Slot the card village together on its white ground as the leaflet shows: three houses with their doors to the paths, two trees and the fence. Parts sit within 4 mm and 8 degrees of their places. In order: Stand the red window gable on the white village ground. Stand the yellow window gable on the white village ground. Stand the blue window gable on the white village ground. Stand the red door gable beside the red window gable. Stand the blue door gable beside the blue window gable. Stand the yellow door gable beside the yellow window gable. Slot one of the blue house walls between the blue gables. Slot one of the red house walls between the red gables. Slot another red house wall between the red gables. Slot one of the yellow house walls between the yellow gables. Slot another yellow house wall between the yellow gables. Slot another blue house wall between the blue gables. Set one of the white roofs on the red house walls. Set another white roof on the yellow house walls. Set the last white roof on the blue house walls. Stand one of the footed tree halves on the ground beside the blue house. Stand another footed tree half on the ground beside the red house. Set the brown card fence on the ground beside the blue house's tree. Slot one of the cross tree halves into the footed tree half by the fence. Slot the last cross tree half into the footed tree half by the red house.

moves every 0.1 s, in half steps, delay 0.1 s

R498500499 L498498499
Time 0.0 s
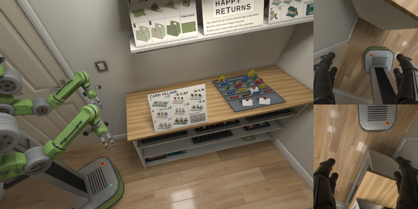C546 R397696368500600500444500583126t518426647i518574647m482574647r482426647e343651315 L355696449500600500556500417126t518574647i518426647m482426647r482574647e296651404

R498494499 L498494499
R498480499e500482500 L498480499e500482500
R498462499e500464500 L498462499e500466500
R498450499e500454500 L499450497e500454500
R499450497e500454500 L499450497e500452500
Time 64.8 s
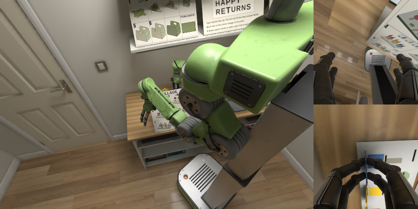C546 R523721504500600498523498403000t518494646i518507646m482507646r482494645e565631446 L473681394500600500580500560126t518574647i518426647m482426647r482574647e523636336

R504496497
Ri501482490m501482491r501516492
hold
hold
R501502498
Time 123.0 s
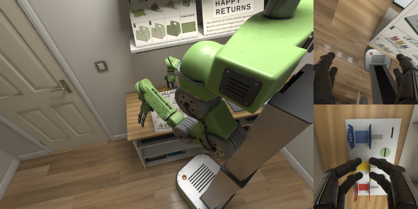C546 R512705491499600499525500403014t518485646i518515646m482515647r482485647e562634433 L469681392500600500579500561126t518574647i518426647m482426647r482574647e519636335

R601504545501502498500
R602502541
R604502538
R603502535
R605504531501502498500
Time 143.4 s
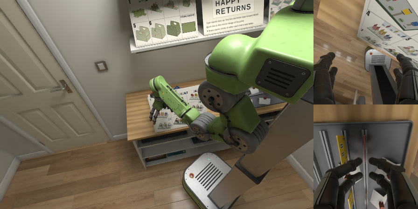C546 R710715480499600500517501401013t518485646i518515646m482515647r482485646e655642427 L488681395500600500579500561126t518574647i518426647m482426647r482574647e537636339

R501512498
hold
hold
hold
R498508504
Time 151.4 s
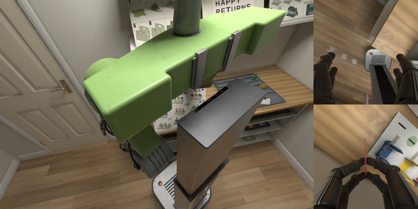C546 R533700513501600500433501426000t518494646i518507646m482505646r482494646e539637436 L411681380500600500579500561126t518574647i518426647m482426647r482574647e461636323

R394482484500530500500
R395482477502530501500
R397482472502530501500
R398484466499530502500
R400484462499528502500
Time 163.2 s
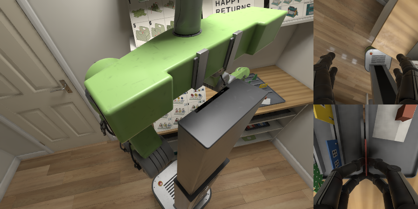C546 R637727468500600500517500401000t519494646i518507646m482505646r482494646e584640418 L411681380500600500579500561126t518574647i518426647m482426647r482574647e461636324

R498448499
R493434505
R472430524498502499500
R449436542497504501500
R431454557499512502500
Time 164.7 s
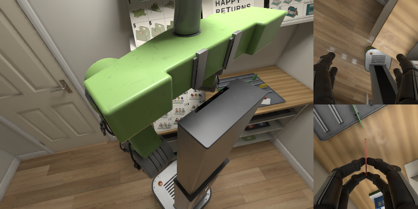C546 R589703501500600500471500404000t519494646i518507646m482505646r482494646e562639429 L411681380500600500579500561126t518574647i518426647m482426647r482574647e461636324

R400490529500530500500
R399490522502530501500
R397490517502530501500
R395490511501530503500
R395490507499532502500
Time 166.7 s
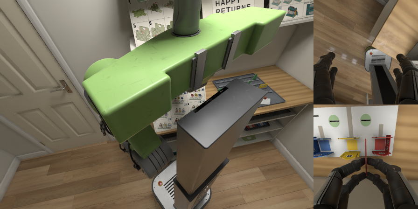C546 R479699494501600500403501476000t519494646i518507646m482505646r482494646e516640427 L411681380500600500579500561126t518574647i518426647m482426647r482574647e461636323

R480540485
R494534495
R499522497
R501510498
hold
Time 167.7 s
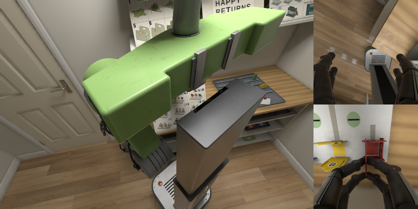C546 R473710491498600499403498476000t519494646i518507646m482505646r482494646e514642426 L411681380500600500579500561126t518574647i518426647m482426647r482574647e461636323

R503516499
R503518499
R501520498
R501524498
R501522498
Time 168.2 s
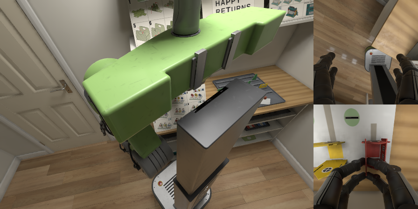C546 R473716491497600498403497476000t519494646i518507646m482505646r482494646e515642426 L411681380500600500579500561126t518574647i518426647m482426647r482574647e461636323

R501518498
R502514496
R502510496
R501508498
R501504498
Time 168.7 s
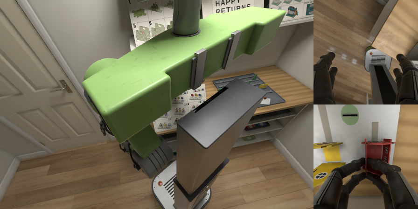C546 R473720491497600499403496476000t519494646i518507646m482505646r482494646e514642427 L411681380500600500579500561126t518574647i518426647m482426647r482574647e461636323

R501500498
hold
hold
hold
hold
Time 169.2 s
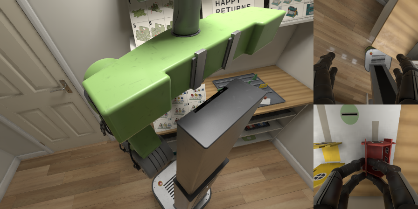C546 R473721491497600499403496476000t519494646i518507646m482505646r482494646e514642427 L411681380500600500579500561126t518574647i518426647m482426647r482574647e461636323

R501506498
R503514499
R503516499
R501512498
hold
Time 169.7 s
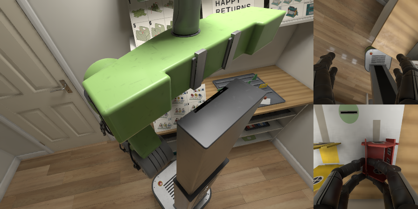C546 R473724491497600498403496476000t519494646i518507646m482505646r482494646e514642428 L411681380500600500579500561126t518574647i518426647m482426647r482574647e461636323

hold
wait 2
Rt500512494i500482491m500482490r500518490
Rt500506498i500491497m500491496r500509496
Rt500499500i500500501m500500501r500500501
Ri500501500m500501500r500499500
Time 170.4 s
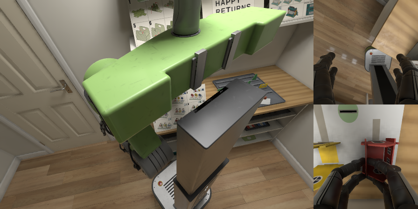C546 R473724491497600499403496476000t519494646i518508646m482505647r482494646e514641428 L411681380500600500579500561126t518574647i518426647m482426647r482574647e461636323

R502500496t500499499i500501499m500501499r500499499
Rt500498500i500502499m500502499r500498499
Rt500497500i500503500m500503500r500497500
Rt500493500i500507500m500507500r500494500
Ri500505500r500494500
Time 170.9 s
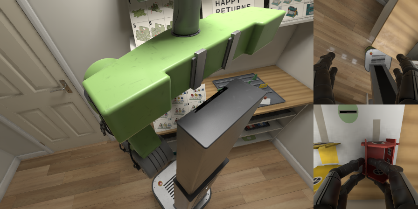C546 R473724491497600499403496476005t519490646i518511646m482509647r482490646e514641428 L411681380500600500579500561126t518574647i518426647m482426647r482574647e461636323

Rt500496500i500502500m500505500
R503496499
R503484499
R501470498
R504456497
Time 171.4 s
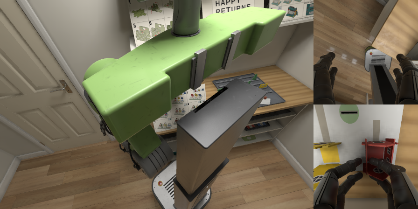C546 R473722492497600499403496476014t519485646i518515646m482515647r482485646e514642427 L411681380500600500579500561126t518574647i518426647m482426647r482574647e461636323

R513448497i500500501
R527446496
R539450493
R544458493
R541468494
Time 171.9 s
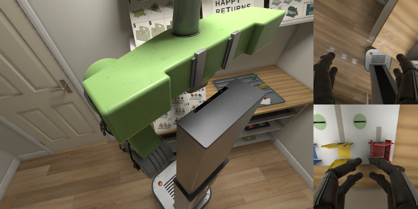C546 R480709491496600499403496476014t519485646i518515647m482515647r482485646e518645424 L411681380500600500579500561126t518574647i518426647m482426647r482574647e461636323

R531478496
R521484498
R513490497
hold
hold
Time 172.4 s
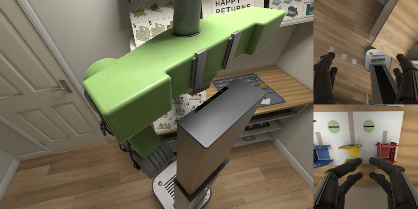C546 R486704490496600499403496476014t519485646i518515647m482515647r482485646e522646422 L411681380500600500579500561126t518574647i518426647m482426647r482574647e461636323

hold
B499498500
B496491500
B491481500
B485471501
B481463501
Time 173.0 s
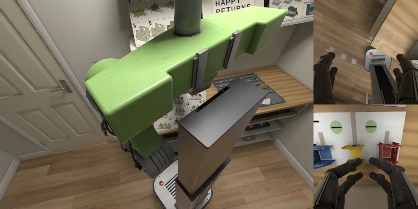C546 R489704491497600499403497476014t519485646i518515647m482515647r482485646e526646423 L414682381501600500579499561126t518574647i518426647m482426647r482574647e465636324

B477455501
B474449500
B472444501
B471442501
L498500499 B470441501
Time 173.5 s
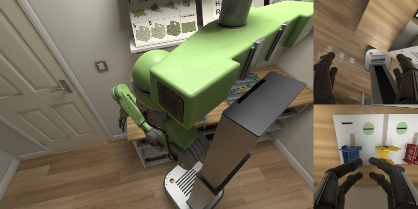C546 R517704496497600499403496476014t519485646i518515647m482515647r482485646e554646428 L443681386500600500579500561126t518574647i518426647m482426647r482574647e493636329

B471442501
B472443501
R499498497 B474447501
B476453500
B480461500
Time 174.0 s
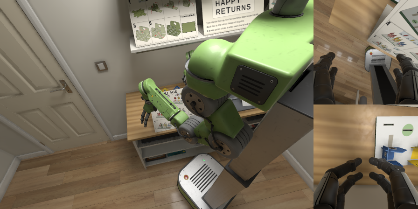C546 R551704503496600499403496475014t519485646i518515647m482515647r482485646e587646435 L477681392500600500579500561126t518574647i518426647m482426647r482574647e526636336

B484469500
B489478501
B494488501
hold
hold
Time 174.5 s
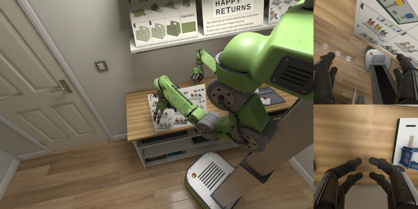C546 R567704506496600499403496475014t519485646i518515647m482515647r482485646e603646438 L494681395500600500579500561126t518574647i518426647m482426647r482574647e543636339

hold
hold
hold
hold
hold
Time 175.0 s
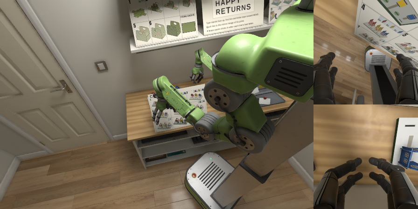C546 R566704506497600499403497475014t519485646i518515647m482515647r482485646e603646438 L492681395500600500579500561126t518574647i518426647m482426647r482574647e543636339

hold
hold
R515500497
R535500498
R556500497500492500500
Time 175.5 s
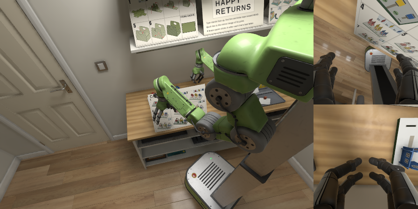C546 R568704506497600499403496475014t519485646i518515647m482515647r482485646e604646437 L493681395500600500579500561126t518574647i518426647m482426647r482574647e543636339

R569500498500484500500
R586504495500476500500
R598504495501468498500
R605506494501466498500
R607506495501466498500
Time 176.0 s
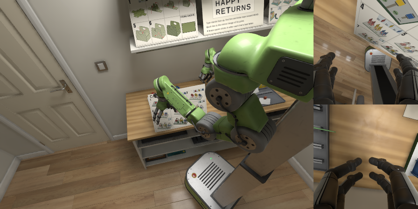C546 R588705505497600498409496458014t519485646i518515647m482515647r482485646e613650433 L493681395500600500579500561126t518574647i518426647m482426647r482574647e543636339

R605506494501464498500
R606506492501464498500
R606504492501466498500
R606504492501466498500
R606504492501464498500
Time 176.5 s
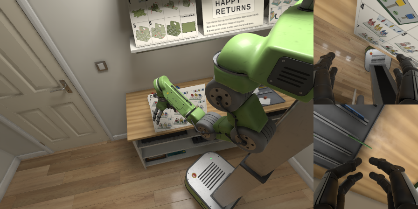C546 R617707504497600499427497431014t519485646i518515647m482515647r482485646e623652428 L493681395500600500579500561126t518574647i518426647m482426647r482574647e543636339

R605506490501464498500
R605504490501464498500
R605504490501466498500
R605504490502466496500
R606504488502464496500
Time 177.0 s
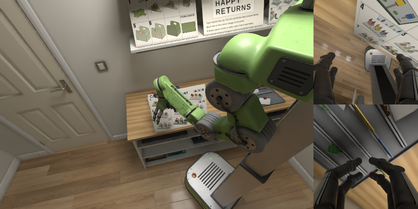C546 R646709502498600498454498411014t519485646i518515647m482515647r482485646e631651427 L493681395500600500579500561126t518574647i518426647m482426647r482574647e543636339

R606504488501464498500
R604504487501466498500
R604504487501466498500
R605504485503464499500
R605502485504464497500
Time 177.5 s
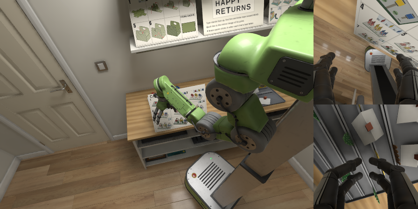C546 R674711499499600499485499401014t519485646i518515647m482515647r482485646e642648430 L493681395500600500579500561126t518574647i518426647m482426647r482574647e543636339

R601504483502466496500
R592502485501470498500
R582502486501476498500
R570500487501486498500
R556502489
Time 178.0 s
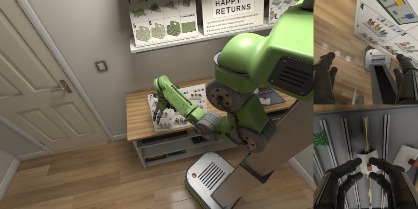C546 R701712496499600500515500401014t519485646i518515647m482515647r482485646e655643434 L493681395500600500579500561126t518574647i518426647m482426647r482574647e543636339

R538506493
R521510495
R509506496501500498500
R502500496
hold
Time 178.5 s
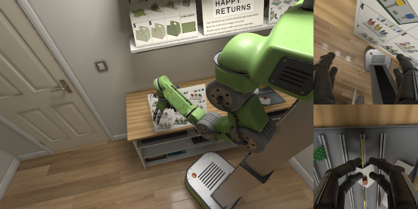C546 R710714494499600500517500401014t519485646i518515647m482515647r482485646e661640436 L493681395500600500579500561126t518574647i518426647m482426647r482574647e543636339

hold
R495508504
R490520511
R492528507
R496532503t500502501i500496500m500497500r500502501
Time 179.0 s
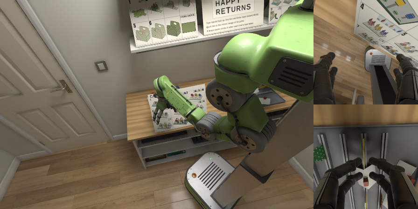C546 R709717495500600500517500401014t519485646i518515647m482515647r482485646e660640437 L493681395500600500579500561126t518574647i518426647m482426647r482574647e543636339

R498528499t500504501i500494500m500495500r500504501
R499516497t500504500i500494500m500495500r500505500
R499506497t500506500i500494500m500495500r500506500
Rt500506500i500494500m500495500r500506500
Rt500505500m500495500r500506500
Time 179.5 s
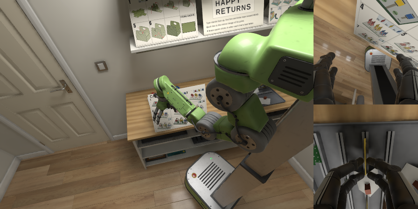C546 R709723496500600500517500401003t519490647i518508647m482510647r482490647e661640439 L493681395500600500579500561126t518574647i518426647m482426647r482574647e543636339

Rt500503498i500494497m500496498r500504498
Rt500507496i500487493m500490495r500510494
Rt500512493i500480489m500483491r500517490
Rt500514493i500480489m500482490r500518490
hold
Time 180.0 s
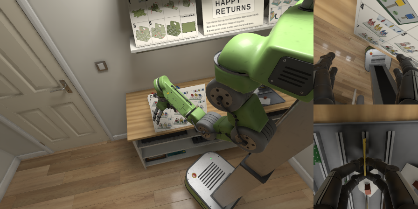C546 R709723496500600500517500401000t519492646i518506647m482506646r482495646e661640439 L493681395500600500579500561126t518574647i518426647m482426647r482574647e543636339

R499496497
R499484497
R499470497m500483491
R496456498
R490446497
